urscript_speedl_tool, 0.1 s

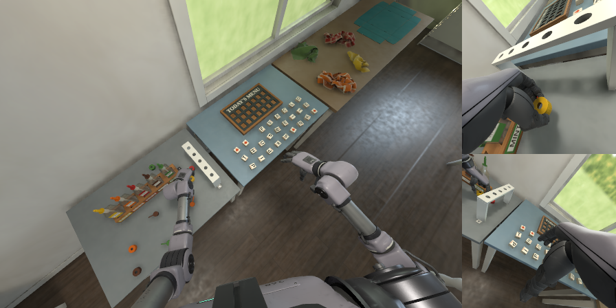R 285 698 196, 0 100 0, -60 0 80, 96, tips 15 -12 123, 26 105 124, 5 106 125, -16 106 122, -40 102 103. L -244 949 206, 0 100 0, -13 0 -99, 30, tips 15 -23 124, 22 -69 125, 5 -68 125, -12 -41 60, -27 -38 54. Base. Camera 1789, 0 93 36, 100 0 0

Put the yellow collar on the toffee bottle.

speedl(in_tool([0.000, 0.000, 0.000, 0.00, 0.00, 0.00]), a=5) # right
rq_move(0) # right
set_thumb([0.000, 0.000, 0.000]) # right
set_index([0.000, 0.000, 0.000]) # right
set_middle([0.000, 0.000, 0.000]) # right
set_ring([0.000, 0.000, 0.000]) # right
set_little([0.000, 0.000, 0.000]) # right
speedl(in_tool([-0.112, -0.145, -0.200, -0.02, 0.01, -1.14]), a=5) # left
rq_move(215) # left
set_thumb([0.000, 0.000, 0.000]) # left
set_index([0.000, 0.000, 0.000]) # left
set_middle([0.000, 0.000, 0.000]) # left
set_ring([0.000, -0.002, -0.015]) # left
set_little([0.000, -0.010, -0.018]) # left
set_base([0.000, 0.000, 0.00])
